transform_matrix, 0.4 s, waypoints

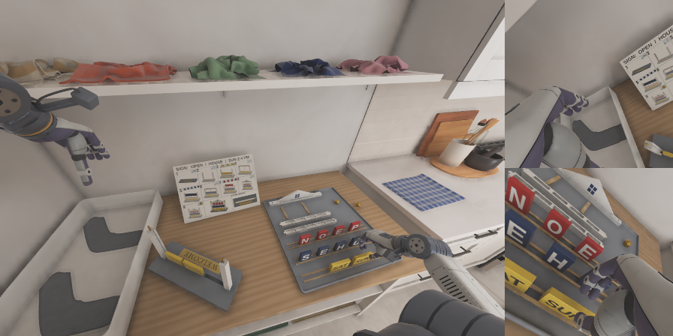R 297 -597 81, 0 0 -100, 99 -11 0, 24, tips 15 27 124, 24 66 125, 6 66 125, -10 40 66, -21 39 60. L 592 200 510, 0 0 -100, -100 0 0, 96, tips 15 12 123, 21 -106 124, 4 -106 125, -13 -107 122, -28 -104 102. Base. Head -22 35. Camera 132 -32 745, 76 -30 -57, -37 -93 0
right matrix: 0.114 0.994 0.004 0.297 0.994 -0.114 -0.004 -0.597 -0.003 0.005 -1.000 0.081; gripper: 0.024; thumb: 0.015 0.027 0.124; index: 0.024 0.066 0.125; middle: 0.006 0.066 0.125; ring: -0.010 0.040 0.066; little: -0.021 0.039 0.060
left matrix: 0.001 -1.000 0.000 0.592 -1.000 -0.001 -0.001 0.200 0.001 0.000 -1.000 0.510; gripper: 0.096; thumb: 0.015 0.012 0.123; index: 0.021 -0.106 0.124; middle: 0.004 -0.106 0.125; ring: -0.013 -0.107 0.122; little: -0.028 -0.104 0.102
base: 0.000 0.000 0.000
head: -0.377 0.612

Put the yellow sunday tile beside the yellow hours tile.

right matrix: 0.114 0.994 0.004 0.298 0.994 -0.114 -0.003 -0.596 -0.002 0.005 -1.000 0.068; gripper: 0.022; thumb: 0.015 0.030 0.124; index: 0.024 0.065 0.125; middle: 0.006 0.064 0.125
